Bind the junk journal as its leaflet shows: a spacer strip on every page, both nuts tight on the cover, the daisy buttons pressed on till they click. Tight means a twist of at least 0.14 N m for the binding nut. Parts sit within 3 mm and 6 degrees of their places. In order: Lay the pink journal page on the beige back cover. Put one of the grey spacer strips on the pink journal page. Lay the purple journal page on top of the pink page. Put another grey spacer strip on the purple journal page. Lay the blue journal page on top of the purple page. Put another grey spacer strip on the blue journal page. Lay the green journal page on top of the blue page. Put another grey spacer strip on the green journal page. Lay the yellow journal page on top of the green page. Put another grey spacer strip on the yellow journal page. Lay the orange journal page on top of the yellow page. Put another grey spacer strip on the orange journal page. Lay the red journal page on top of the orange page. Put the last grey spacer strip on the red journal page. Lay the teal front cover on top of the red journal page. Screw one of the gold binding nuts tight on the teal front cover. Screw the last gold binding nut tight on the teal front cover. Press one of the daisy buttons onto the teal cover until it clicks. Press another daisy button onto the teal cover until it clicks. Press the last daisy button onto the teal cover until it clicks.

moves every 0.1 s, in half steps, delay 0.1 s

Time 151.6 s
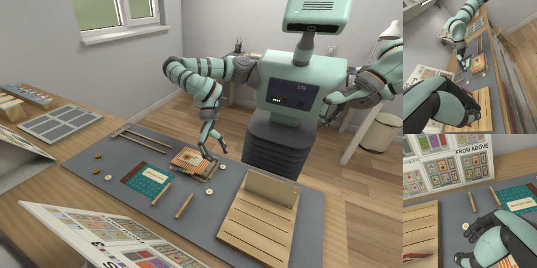C536 R519600363564566461424548456027t513520604i518559605m503560606e475561457 L594571369500600500600500506000t512466604i518458605m504459605e689519378

R521502484466482500500
R523502485466482500500
R523504485468482499500
R523504485468482499500
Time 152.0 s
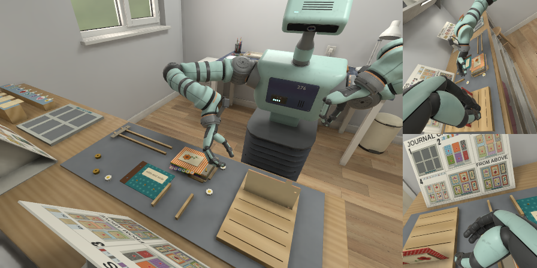C536 R523600360569556455431535437027t513520604i518559605m503560606e474568460 L594571369500600500600500506000t512466604i518458605m504459605e689519378

R522502483466482500500
R522502483466482500500
R523504485468484499500
R523502485468484499500
